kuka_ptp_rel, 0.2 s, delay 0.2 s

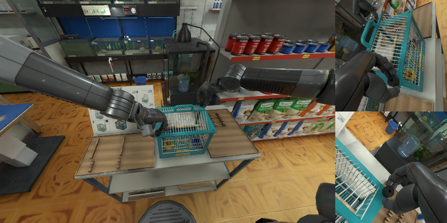R joints 116 52 -121 101 81 -47 39, 534 -242 244, 0 0 -100, 96 26 0, 27, tips 15 26 125, 23 68 126, 7 67 125, -10 40 66, -22 40 59. L joints 141 17 -140 126 75 -14 63, 359 7 244, 0 0 -100, -59 80 0, 26, tips 14 -26 125, 23 -68 125, 6 -68 125, -10 -40 66, -21 -39 60. Torso joints 380. Base. Head -5 43. Camera 74 -11 628, 73 -6 -68, -9 -100 0

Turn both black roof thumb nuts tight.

R: PTP_REL {A1 -5.37, A2 0.79, A3 6.41, A4 -5.70, A5 14.15, A6 -1.85, A7 -27.39}
R: GRIP(27.3)
L: PTP_REL {A1 -1.26, A2 -2.37, A3 4.18, A4 1.68, A5 -2.60, A6 -13.10, A7 18.59}
L: GRIP(26.6)
SET_torso({t1 0.8})
